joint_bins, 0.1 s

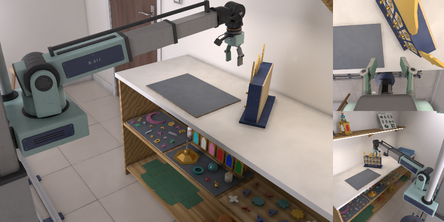R joints 9 99 174 175 1 -91 -8, 872 -128 268, 15 0 -99, -1 -100 0, 60. Torso joints 692. Base. Camera -218 -1088 801, 52 70 -49, 81 -59 1

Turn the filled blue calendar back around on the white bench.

130 129 133 133 129 124 111 158 128 128 128 128
